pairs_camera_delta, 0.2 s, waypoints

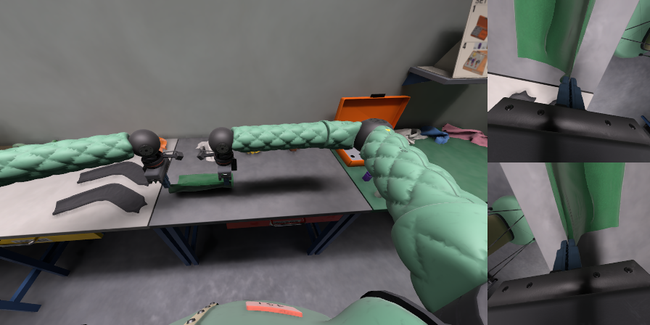R -71 78 674, 0 72 70, -8 -70 71, 2. L -313 89 662, 0 72 70, 8 69 -72, 2. Base. Head -5 44. Camera 1441, 0 -71 -70

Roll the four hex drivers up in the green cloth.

R: position x=-1 y=-28 z=+7 rotation rx=+0.2 ry=+0.3 rz=+0.1 grip=-2 | L: position x=-1 y=-28 z=+7 rotation rx=+0.2 ry=-0.2 rz=+0.2 grip=-2 | base forward=+0 left=+0 turn_left=+0.0
